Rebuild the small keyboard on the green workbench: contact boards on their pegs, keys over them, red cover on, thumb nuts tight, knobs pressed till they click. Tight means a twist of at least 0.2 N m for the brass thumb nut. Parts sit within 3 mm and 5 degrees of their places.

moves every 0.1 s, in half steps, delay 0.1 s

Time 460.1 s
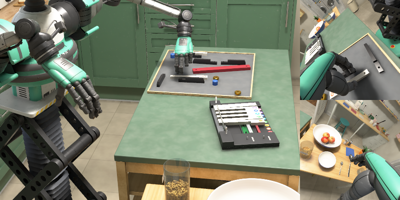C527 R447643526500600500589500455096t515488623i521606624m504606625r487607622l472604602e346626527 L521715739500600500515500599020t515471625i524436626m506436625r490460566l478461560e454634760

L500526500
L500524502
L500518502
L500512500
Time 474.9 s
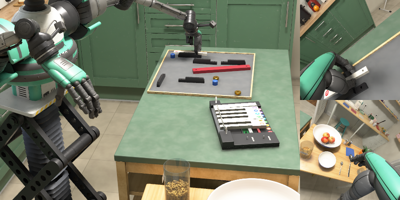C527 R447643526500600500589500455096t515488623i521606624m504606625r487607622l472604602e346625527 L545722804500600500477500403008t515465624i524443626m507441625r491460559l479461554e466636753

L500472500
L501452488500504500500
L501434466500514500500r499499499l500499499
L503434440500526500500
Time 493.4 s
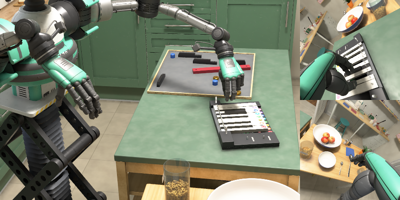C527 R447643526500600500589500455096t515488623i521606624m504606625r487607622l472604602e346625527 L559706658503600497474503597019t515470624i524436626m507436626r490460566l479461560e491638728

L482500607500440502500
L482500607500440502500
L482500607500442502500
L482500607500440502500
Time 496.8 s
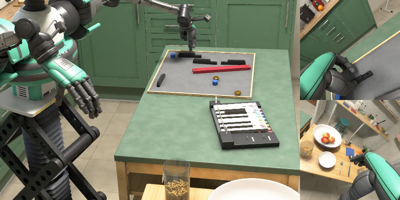C527 R447643526500600500589500455096t515488623i521606624m504606625r487607622l472604602e346625527 L538713797500600500478500402019t515470624i524436626m507436626r490460566l479461560e452635760

hold
L498510500
L496522500
L496526500
L498524500
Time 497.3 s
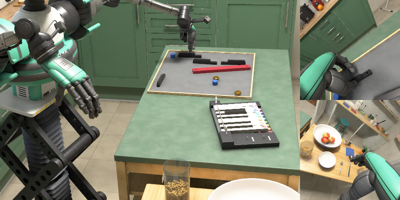C527 R447643526500600500589500455096t515488623i521606624m504606625r487607622l472604602e346625527 L537715796500600500478500402019t515470624i524436626m507436626r490460566l479461560e453635760

L500518500
L500512500
L500506500
hold
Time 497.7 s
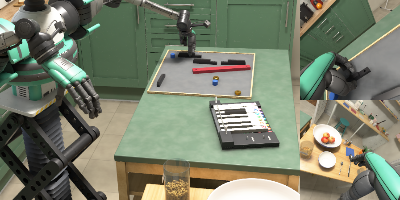C527 R447643526500600500589500455096t515488623i521606624m504606625r487607622l472604602e346625527 L537720796500600500478500402019t515470624i524436626m507436626r490460566l479461560e454635760

hold
Lt500496500i500504500m500504500
Lt500494500i500506500m500506500
Li500506500
Lt500495500i500507500m500506500
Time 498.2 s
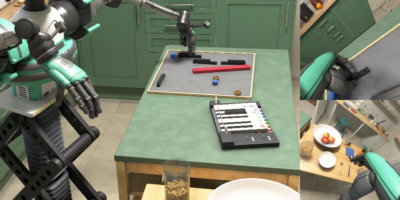C527 R447643526500600500589500455096t515488623i521606624m504606625r487607622l472604602e346625527 L537720796500600500478500402014t515468625i524439626m507439626r490460566l479461560e455635759

Lt500495500i500507500m500506500
Lt500497499i499503499m500502499
Lt501490496i498504497m499504497r500500499l500500498
Lt502483493i498506496m499506495r500500497l501500497
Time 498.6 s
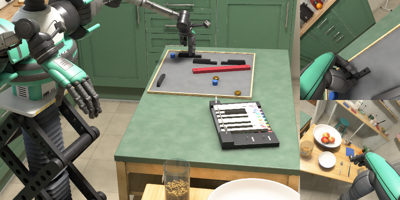C527 R447643526500600500589500455096t515488623i521606624m504606625r487607622l472604602e346625527 L537720797500600500478500402007t515466625i525444627m507443627r490460566l479461560e455635760

Lt502481493i498508497m499508496
Lt502483494r500500497l501499497
Li498509497r500500497
Ll500500498
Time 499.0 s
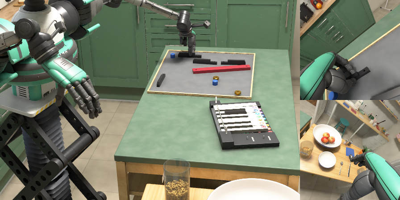C527 R447643526500600500589500455096t515488623i521606624m504606625r487607622l472604602e346625527 L537720796500600500478500402006t515464624i524443626m506443625r490460563l479461557e455635759

Lr500500497l500500498
L500496500
L500482500r500499497l500499498
L501462494500502500500
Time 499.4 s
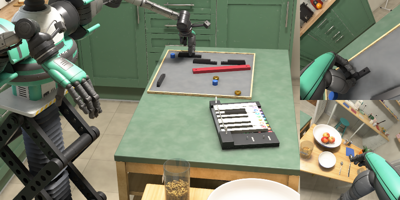C527 R447643526500600500589500455096t515488623i521606624m504606625r487607622l472604602e346625527 L537720796500600500478500402006t515464624i524443626m506443625r490460560l479460554e455635760

L502444474500512500500
L507438450500526500500r499499498l500499498
L511450425500540500500
L515470405500550500500e469502509
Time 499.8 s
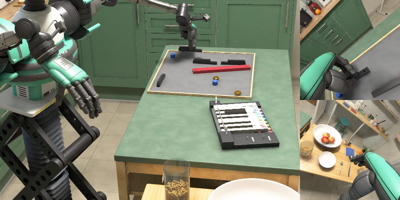C527 R447643526500600500589500455096t515488623i521606624m504606625r487607622l472604602e346625527 L538709791500600500469500405006t515464624i524443626m506443625r490459558l479459552e448634762

L518488395502554502500e475506506
L518496393500556500500r500498499
L518500393500556500500
L518500393500556500500
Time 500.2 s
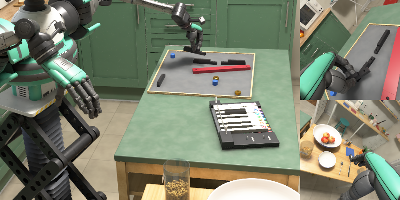C527 R447643526500600500589500455096t515488623i521606624m504606625r487607622l472604602e346625527 L541705767500600501432501427006t515464624i524443626m506443625r490457556l478459551e443635763

L516500393500556500500
L516500393498556500500
L516500393498558500500
L518500395500558500500e520504496
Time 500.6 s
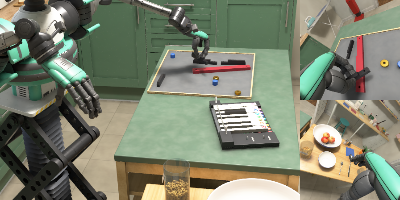C527 R447643526500600500589500455096t515488623i521606624m504606625r487607622l472604602e346625527 L545705747501600501410501455006t515464624i524443626m506443625r490457556l478459551e444634763

L518500395500556500500
L518500393498556500500
L516500393498556500500
L516500395500554498500
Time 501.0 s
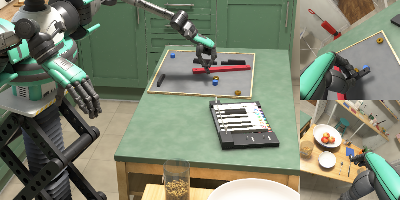C527 R447643526500600500589500455096t515488623i521606624m504606625r487607622l472604602e346625527 L548705724501600501400501496006t515464624i524443626m506443625r490457556l478459551e450634761

L518498395500554498500
L518498395498556500500
L516500393498556500500
L516500395498556500500t501484495
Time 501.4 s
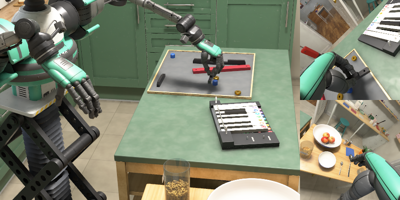C527 R447643526500600500589500455096t515488623i521606624m504606625r487607622l472604602e346625527 L552705702502600500407502537006t515464624i524443626m506443625r490457556l478459551e461634757

L518498395500556498500
L518498395500556498500
L516500393498556500500e570498440
L516500393498556500500
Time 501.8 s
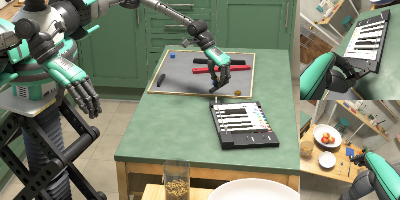C527 R447643526500600500589500455096t515488623i521606624m504606625r487607622l472604602e346625527 L555705679502600499430502571006t514464624i524443625m506443625r490457556l478459551e475634748

L518496395498556498500
L515500397500554498500
L515500405500550498500
L514502415500546500500
